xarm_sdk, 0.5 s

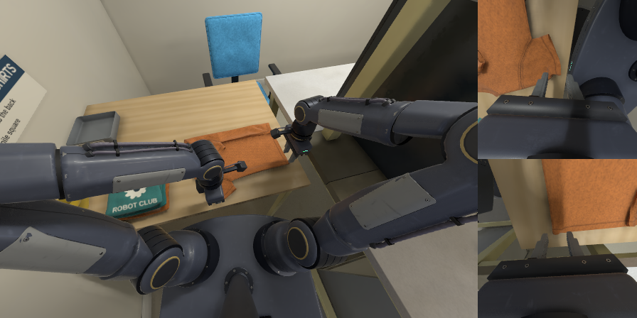R 366 -233 61, 0 0 -100, 98 17 0, 37. L 229 54 64, 0 1 -100, -99 -17 0, 36. Base. Head -5 58. Camera 40 -6 585, 53 -5 -85, -9 -100 0
right.set_servo_cartesian([366.2, -232.7, 60.9, -179.9, -0.3, 100.0])
right.set_gripper_position(285)
left.set_servo_cartesian([228.8, 53.7, 64.0, 180.0, 0.4, -80.5])
left.set_gripper_position(281)
base.move(0.0, 0.0, 0.0)
head.move(-4.9, 58.0)

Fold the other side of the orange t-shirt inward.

right.set_servo_cartesian([365.1, -230.3, 45.5, -179.9, -0.1, 100.0])
left.set_servo_cartesian([230.0, 50.9, 46.8, 179.7, 0.2, -80.5])
base.move(0.0, 0.1, 0.0)
